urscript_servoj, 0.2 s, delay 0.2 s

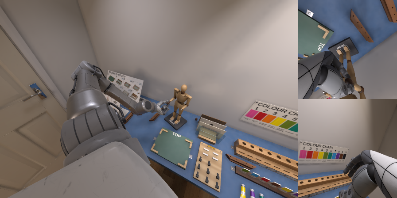R joints 65 69 -100 133 -10 -74 135, 596 -200 332, 47 23 -85, 87 -30 40, 42, tips 14 21 134, 26 79 135, 7 80 135, -11 44 71. L joints 6 86 -58 112 -44 -31 -34, 532 480 238, 99 15 6, -10 26 96, 5, tips 16 -36 134, 17 -66 135, 7 -48 68, -11 -46 60. Torso joints 858. Base. Head 57 42. Camera 100 71 803, 40 62 -67, 84 -55 0
servoj([1.1282, 1.2085, -1.7455, 2.3251, -0.1668, -1.2898, 2.3633]) # right
rq_move(151) # right
set_thumb([0.014, 0.021, 0.134]) # right
set_index([0.026, 0.079, 0.135]) # right
set_middle([0.007, 0.080, 0.135]) # right
set_ring([-0.011, 0.044, 0.071]) # right
servoj([0.1036, 1.5068, -1.0210, 1.9557, -0.7666, -0.5463, -0.6015]) # left
rq_move(243) # left
set_thumb([0.016, -0.036, 0.134]) # left
set_index([0.017, -0.066, 0.135]) # left
set_middle([0.007, -0.048, 0.068]) # left
set_ring([-0.011, -0.046, 0.060]) # left
set_torso([0.858])
set_base([0.000, 0.000, 0.0000])
set_head([0.9908, 0.7345])

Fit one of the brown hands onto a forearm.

rq_move(152) # right
set_thumb([0.014, 0.022, 0.134]) # right
set_index([0.027, 0.080, 0.135]) # right
set_ring([-0.011, 0.043, 0.070]) # right
servoj([0.1093, 1.5057, -1.0219, 1.9535, -0.7598, -0.5434, -0.6060]) # left
rq_move(255) # left
set_thumb([0.016, -0.047, 0.131]) # left
set_index([0.019, -0.055, 0.132]) # left
set_ring([-0.011, -0.045, 0.060]) # left
set_base([0.000, 0.000, 0.0003])
